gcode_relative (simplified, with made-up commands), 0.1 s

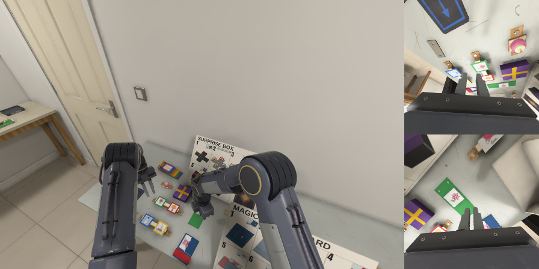R 427 87 75, -1 0 -100, -78 -63 1, 7. L 484 364 82, -37 -38 -85, 72 -70 0, 20. Base. Camera 59 19 819, 78 15 -61, 19 -98 0

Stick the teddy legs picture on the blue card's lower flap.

T1 G91 G1 X19.5 Y-16.3 Z0.5 A0.0 B0.2 C-5.3 S42.4
